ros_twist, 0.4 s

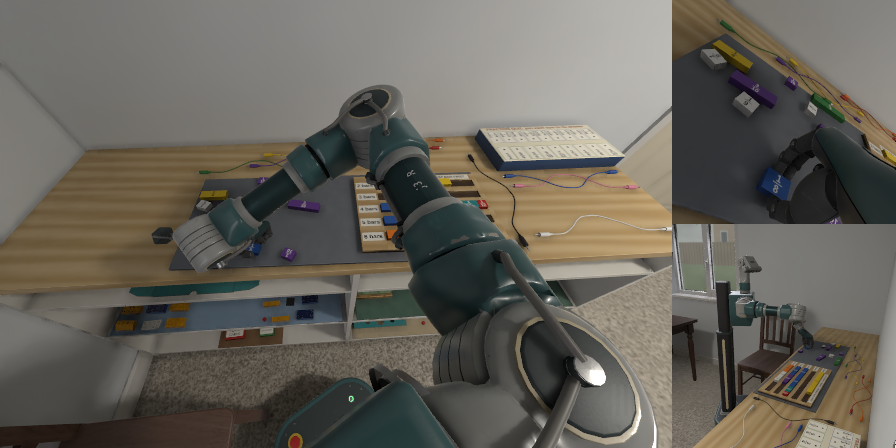R 504 -41 27, 3 -3 -100, 78 -63 4, 25, tips 15 27 124, 24 66 125, 7 66 126, -10 40 66, -21 39 60. Base. Head -32 52. Camera 117 -42 543, 52 -32 -79, -53 -85 0

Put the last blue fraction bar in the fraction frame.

twist: {linear: {x: 0.001, y: 0.001, z: 0.055}, angular: {x: 0.00, y: 0.00, z: 0.00}}
gripper: {position: 0.006}
thumb: {thumb_x: 0.005, thumb_y: 0.043, thumb_z: -0.014}
index: {index_x: -0.002, index_y: -0.016, index_z: -0.004}
middle: {middle_x: -0.002, middle_y: -0.016, middle_z: -0.009}
ring: {ring_x: 0.000, ring_y: 0.001, ring_z: -0.008}
little: {little_x: 0.002, little_y: 0.001, little_z: -0.008}
cmd_vel: {linear: {x: 0.000, y: 0.000}, angular: {z: 0.000}}
head: {pan: 0.00, tilt: 0.00}
